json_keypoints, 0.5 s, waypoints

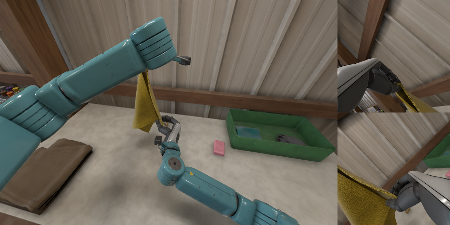R 567 16 218, 81 59 -7, 59 -81 0, 14, tips 15 33 124, 21 61 125, 4 61 125. L 613 70 451, 59 25 -77, -74 -21 -64, 0, tips 14 -38 125, 23 -51 126, 4 -52 126. Base. Head -2 38. Camera 151 -3 585, 79 -3 -62, -3 -100 0
{"right": {"points": [470.5, -55.1, 226.7, 557.2, 29.1, 218.0, 577.0, 1.9, 218.2], "thumb": [15.3, 32.5, 124.5], "index": [21.1, 61.1, 125.2], "middle": [4.0, 61.2, 125.3]}, "left": {"points": [541.9, 40.4, 543.2, 605.6, 67.7, 444.7, 620.4, 71.9, 457.5], "thumb": [14.0, -37.7, 125.4], "index": [22.6, -51.3, 126.0], "middle": [4.2, -52.0, 126.0]}, "base": [0.0, 0.0, 0.000], "head": [-0.033, 0.664]}

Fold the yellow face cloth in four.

{"right": {"points": [464.3, -56.9, 225.5, 550.3, 28.3, 216.9, 571.7, -1.0, 217.0], "thumb": [15.3, 30.5, 124.5], "index": [21.1, 63.1, 125.2], "middle": [4.0, 63.2, 125.3]}, "left": {"points": [541.9, 40.3, 543.4, 605.5, 67.6, 444.9, 620.3, 71.8, 457.7], "thumb": [16.6, -53.5, 119.9], "index": [20.8, -42.0, 122.4], "middle": [4.5, -46.9, 123.5]}}
